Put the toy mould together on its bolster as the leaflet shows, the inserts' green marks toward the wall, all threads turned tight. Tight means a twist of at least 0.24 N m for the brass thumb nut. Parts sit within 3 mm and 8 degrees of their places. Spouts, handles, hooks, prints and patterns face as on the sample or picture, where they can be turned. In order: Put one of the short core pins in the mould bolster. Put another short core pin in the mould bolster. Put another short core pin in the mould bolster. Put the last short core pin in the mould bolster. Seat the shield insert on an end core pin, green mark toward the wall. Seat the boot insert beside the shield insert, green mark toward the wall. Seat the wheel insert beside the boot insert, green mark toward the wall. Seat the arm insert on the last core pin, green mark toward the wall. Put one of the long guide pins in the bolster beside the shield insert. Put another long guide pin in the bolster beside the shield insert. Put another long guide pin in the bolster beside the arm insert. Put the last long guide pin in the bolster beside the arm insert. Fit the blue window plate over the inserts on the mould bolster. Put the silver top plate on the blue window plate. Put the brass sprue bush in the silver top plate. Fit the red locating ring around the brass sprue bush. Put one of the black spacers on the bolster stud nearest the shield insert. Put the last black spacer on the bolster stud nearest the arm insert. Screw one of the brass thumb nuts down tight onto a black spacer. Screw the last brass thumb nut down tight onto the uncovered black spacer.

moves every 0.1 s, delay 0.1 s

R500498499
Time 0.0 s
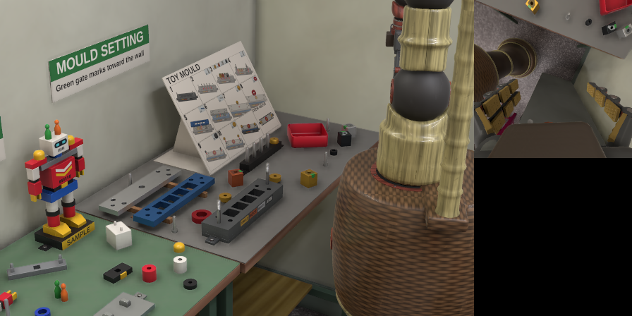C524 R617682771500600501513499599132e608545692

B502495500
B506484500
B510469500
B514458500
R499502505 B515454500
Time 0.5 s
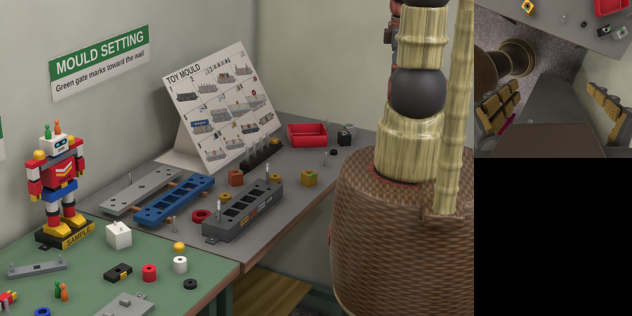C524 R615681781500600501513499599132e606545703

B514459500
R500498497 B510472500
B505488500
hold
hold
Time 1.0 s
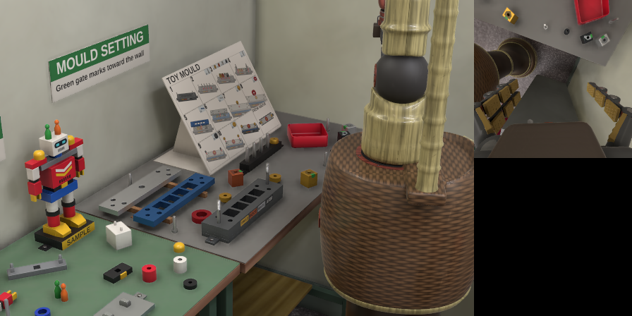C524 R612682796501600500513500599132e603544714

hold
hold
hold
hold
hold
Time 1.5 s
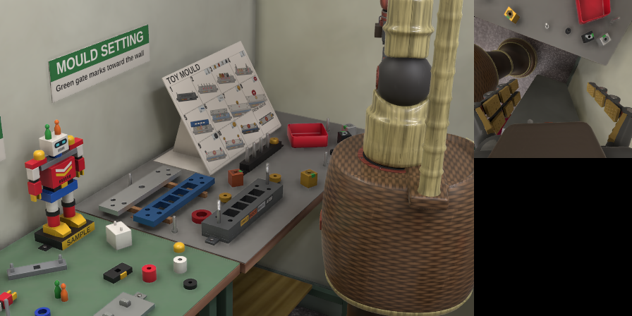C524 R612682795500600500513500599132e603545715

hold
hold
hold
R501503501e501505504
R501509500e500512503
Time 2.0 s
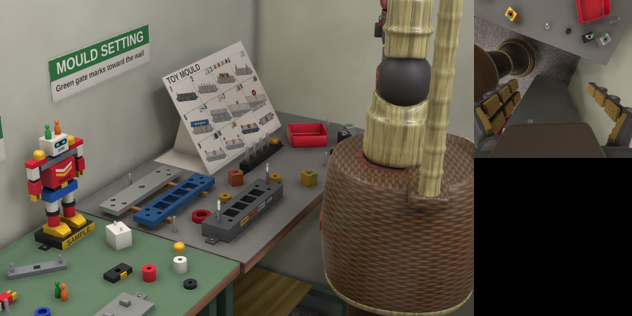C524 R612682794500600501513499599132e603545715

R500518499e500519502
R500524498e500524503
R500526498e500526504
R501524498e500525503
R501522499e500524502
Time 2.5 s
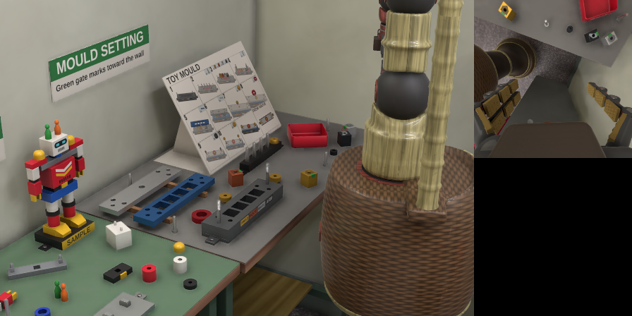C524 R612693794500600500513500599132e603553716

R501517499e500522500
R500510499e500517498
hold
hold
hold
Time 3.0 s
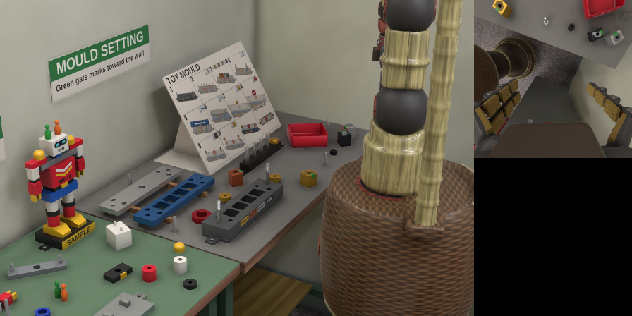C524 R612699794500600501513499599132e603562714

hold
hold
R493503499
R484508499500500500460
R472516499500501500460
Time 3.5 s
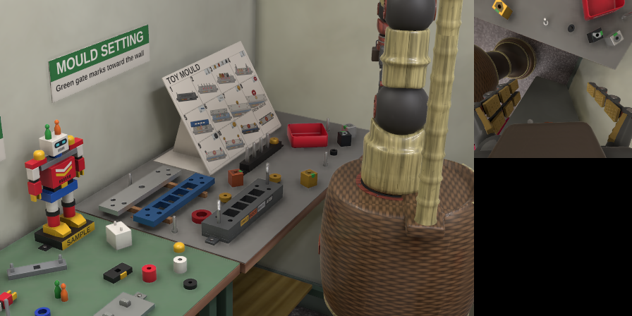C524 R610700794500600500513499599132e603562715

R463521501500501500460
R456526501
R453528501500500501460
R453529500501501501460
R454529501501501501460
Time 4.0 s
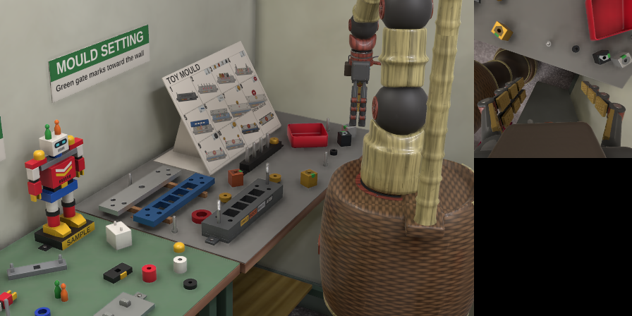C524 R588714795501600500515500599106e593569724

R458530500501501501460
R462530500500500501460
R471528500500500501460
R480525500500500501460
R490519499501501501460
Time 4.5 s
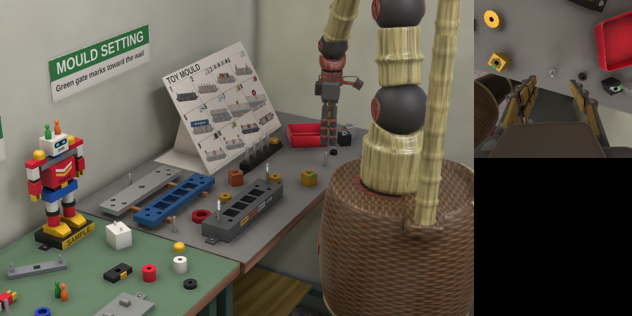C524 R570729796501600500516500599060e584577733

R496512498501500501465
R499505499
hold
hold
hold
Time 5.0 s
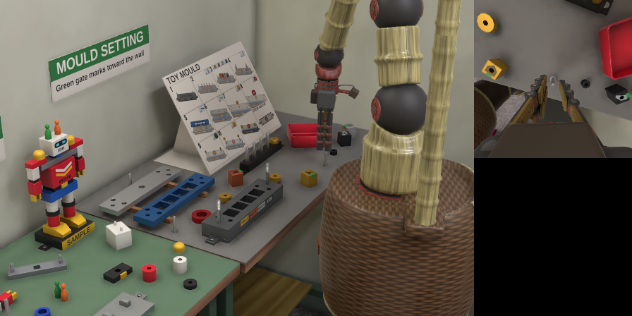C524 R569733796500600501516499599025e583580735

hold
hold
R502497498
hold
R502497498
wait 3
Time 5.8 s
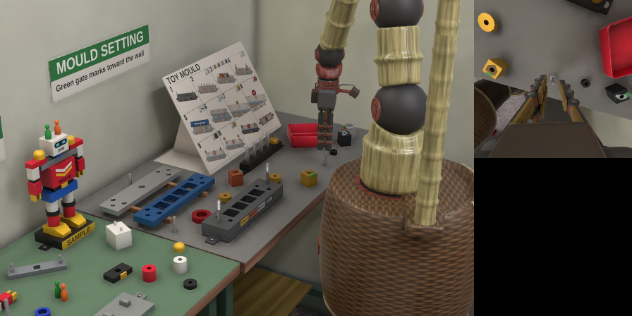C524 R569733796500600501516499599025e583579734

R500502499
R500506499
R500510498
R501512499
R501511499
R501508499500501500483
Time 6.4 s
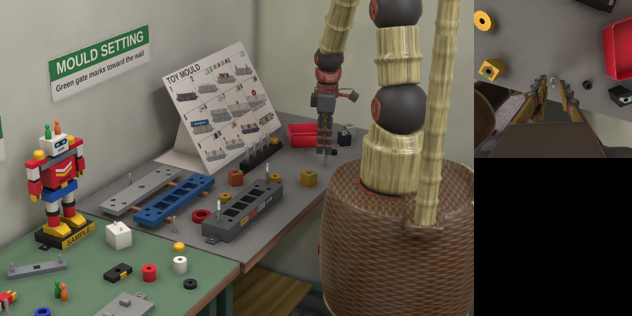C524 R569737796500600501516499599025e582582736

R501504499
R501502498
hold
hold
hold
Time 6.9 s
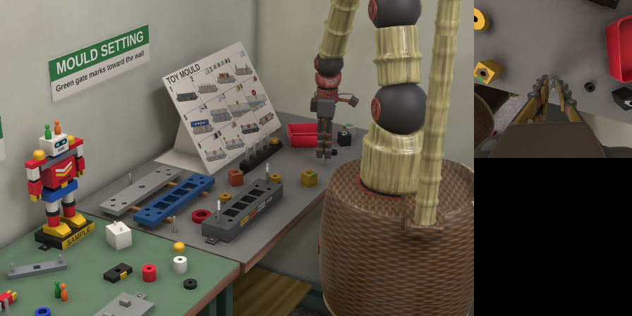C524 R569740796500600500517500599010e582584738

hold
R500489499
R499478498500500500497
R495463492
R491455484
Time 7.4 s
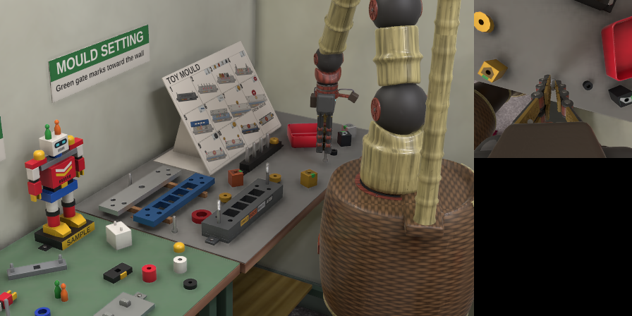C524 R568735795500600500517500599009e582581736

R483453474
R476458466
R471466460
R468472457
R467479454
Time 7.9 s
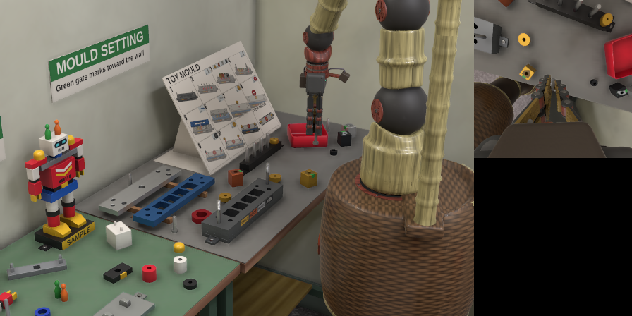C524 R556714778500600501517499599008e580565714

R466483452
R466487451
R465489451
R465492451
R465494451
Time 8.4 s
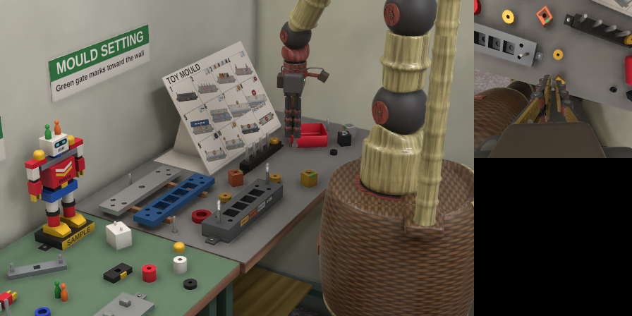C524 R540708757501600501517499599008e578560700

R465495451
R464496451
R464498451
R465501450
R465503450
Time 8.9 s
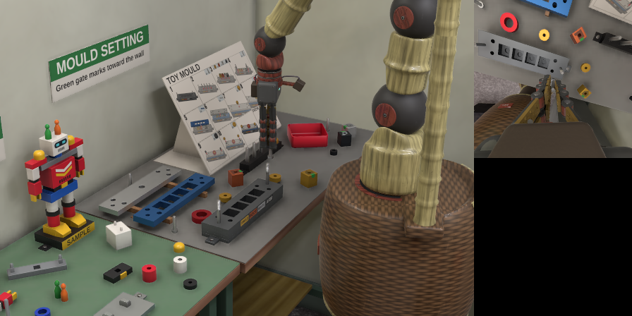C524 R522706733501600501517499599008e574558689

R465506451
R465511452
R466516454
R469524458
R474530464
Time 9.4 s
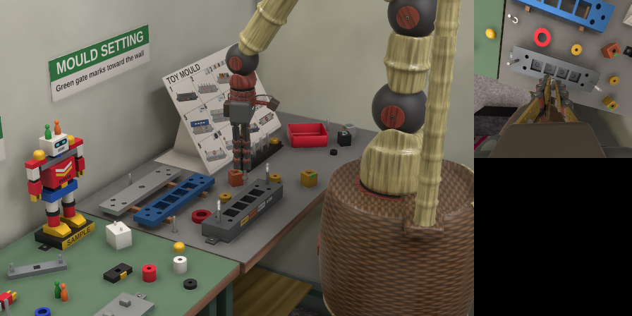C524 R505712709500600501517499599008e565560683

R483534474
R490532485
R496525494
R499517498
R500507500
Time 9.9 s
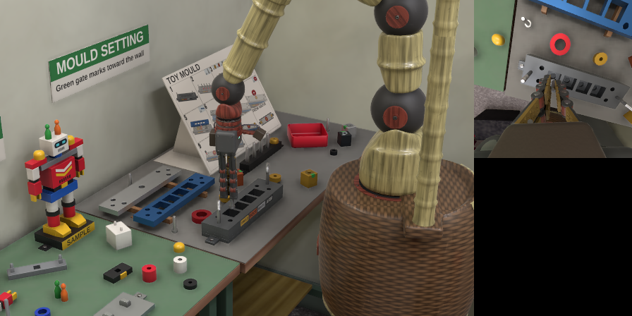C524 R498727700500600500517500599008e550568683

hold
hold
R501499500
hold
R501500501
hold
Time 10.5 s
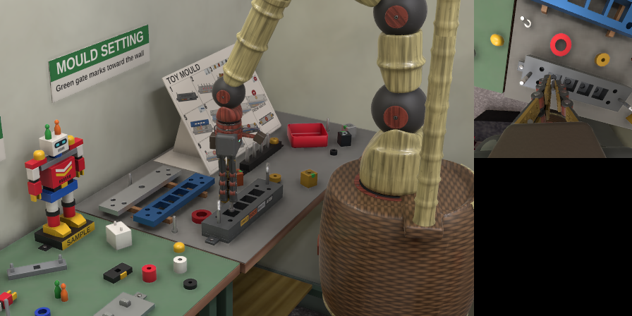C524 R498728700500600500517500599008e549569683

R501499501
hold
hold
R501501500499499500500
R501505500498499500500
R501509500
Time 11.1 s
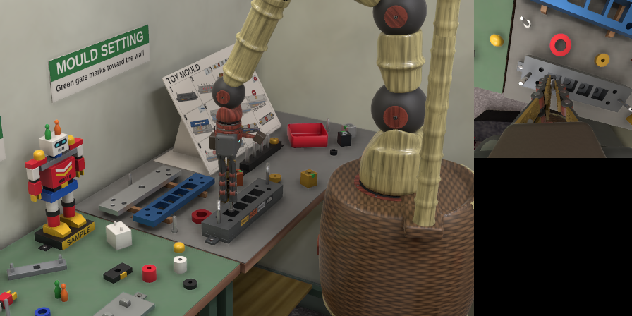C524 R498729700500600500516500599008e548569684

R501511500
R501510500
R501509500
R501507500
R501506500
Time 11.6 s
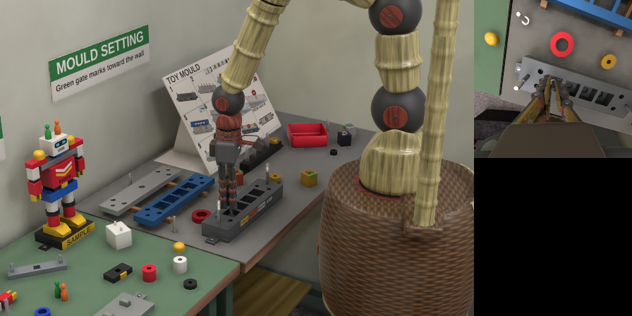C524 R498734700500600498516502599008e545573685

R501505500
R501504500
R501502500
R501500500
R501499500500500501500
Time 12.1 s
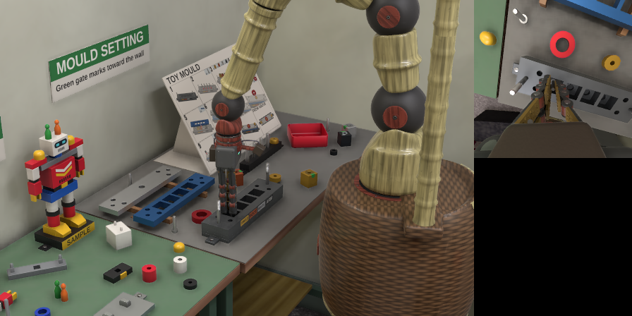C524 R498737700500600498516502599008e543575686

hold
hold
hold
R501500500500500500510
hold
hold
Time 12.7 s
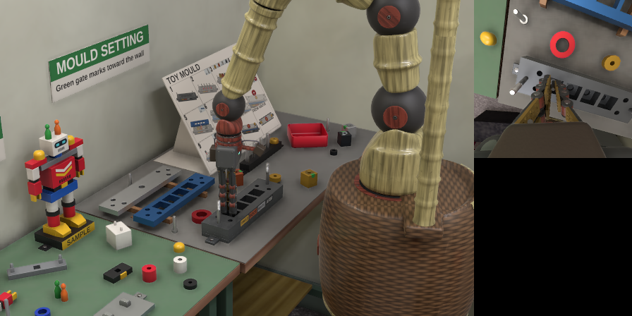C524 R498737700499600498516502599008e543574686

hold
hold
hold
R502494500
R502486500
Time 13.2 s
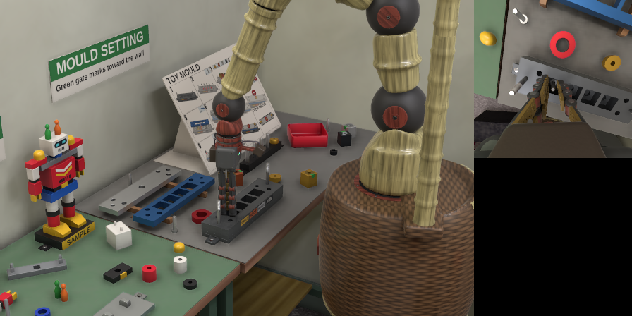C524 R498738700499600498516502599018e542575686

R500475500
R498465500
R493459499500501500506
R486458497500502500500
R474466494500504499500
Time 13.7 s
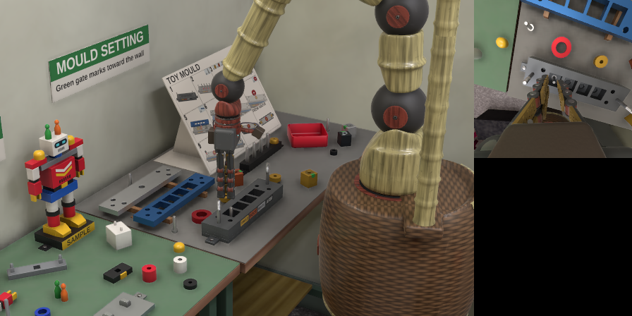C524 R495721699499600499517502599018e553566682

R462479493500505499500
R454496491501506499500
R449509490501507500500
R451518489501507500500
R456524490500507501500
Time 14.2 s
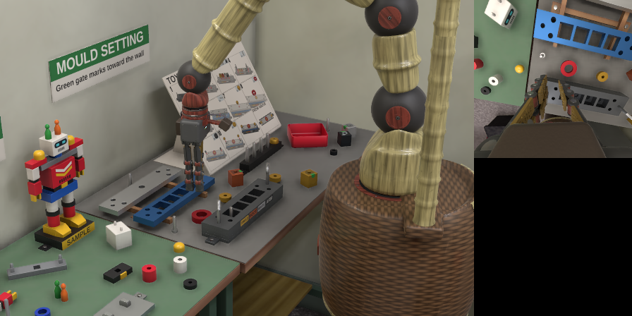C524 R475719695500600500526500597024e544569680

R467528493500505501500
R478528495500503502500
R488524498500502502500
R495517500
R500510501
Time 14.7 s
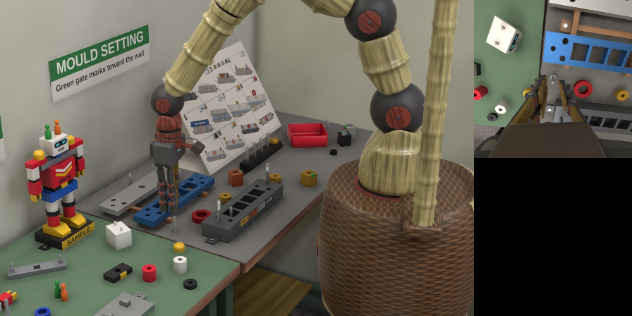C524 R461732692500600500533500594024e528581680

hold
R501500500
R501498500500500500500
hold
hold
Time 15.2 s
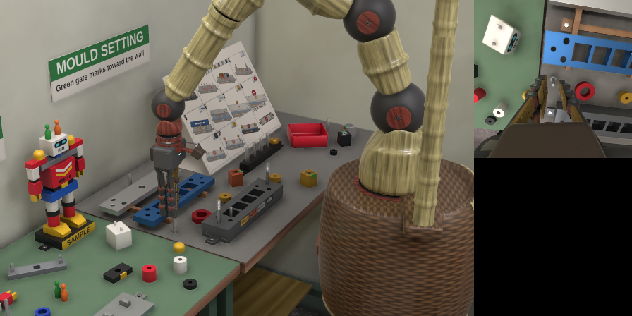C524 R461734692499600500533500594024e526582680

R501499501
hold
hold
R502498501
hold
R501498501
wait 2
R502501500
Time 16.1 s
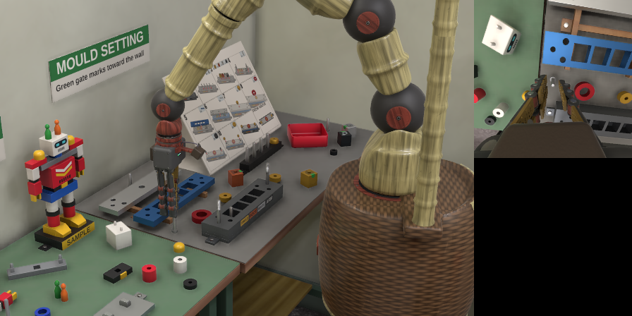C524 R461734692499600500533500594024e526582680

R502504500
R502508500
R501509500
R501509500
R501507501500500500483
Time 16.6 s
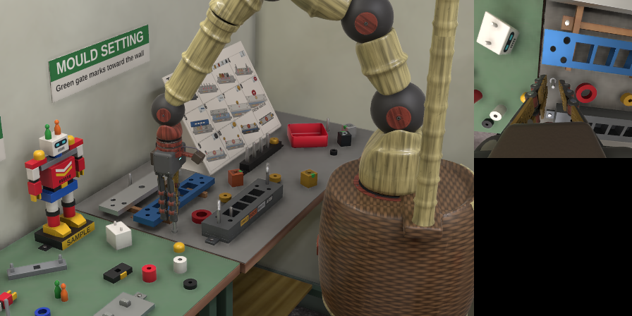C524 R461738692499600500533500594024e525584680

R501504501
hold
R502499500
hold
hold
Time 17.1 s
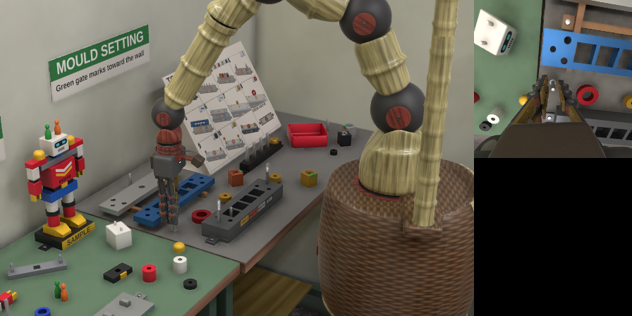C524 R461740692500600500533500594016e523586681

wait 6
R501498500
hold
hold
R503489501
R508479503
